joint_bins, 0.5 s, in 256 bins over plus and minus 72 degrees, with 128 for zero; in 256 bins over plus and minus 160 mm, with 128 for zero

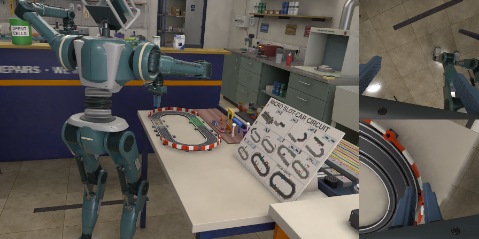R joints 79 43 -96 120 -104 82 -80, 362 -135 47, 0 0 -100, 36 93 0, 13. L joints 13 129 -9 107 128 -85 8, 326 446 320, 0 0 -100, 0 -100 0, 110. Torso joints 431. Base. Camera -1300 -836 581, 90 30 -33, 33 -94 6

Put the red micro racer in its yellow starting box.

135 153 137 126 141 134 132 29 128 128 128 128 128 128 128 255 128 128 128 128
